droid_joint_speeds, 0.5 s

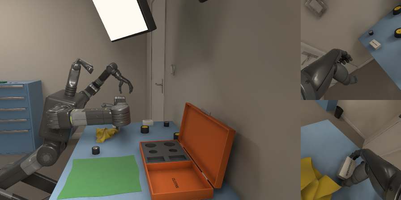R joints 110 15 -88 112 96 -55 -2, 365 117 813, 0 0 -100, -14 99 0, 86, tips 15 -5 125, 24 97 126, 6 97 125, -10 40 66, -21 39 60. L joints 145 81 -83 115 94 -98 35, 430 375 1014, 0 0 -100, -100 0 0, 57, tips 15 -11 124, 21 -82 126, 4 -83 125, -12 -84 122, -27 -85 109. Torso joints 116. Base. Camera 448 -1267 1267, 11 98 -19, 99 -11 0

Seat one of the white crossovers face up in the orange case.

[0.00, 0.00, 0.00, 0.00, 0.00, 0.00, 0.00, 0.39, 0.000, 0.019, 0.001, 0.000, -0.011, 0.000, 0.000, -0.014, -0.001, 0.000, 0.001, -0.003, 0.000, 0.000, -0.003, 0.00, 0.00, 0.00, 0.00, 0.00, 0.00, 0.00, 0.40, 0.000, 0.000, 0.000, 0.000, 0.000, 0.000, 0.000, 0.000, 0.000, 0.000, 0.000, 0.000, 0.000, 0.000, 0.000, 0.000, 0.000, 0.000, 0.000]
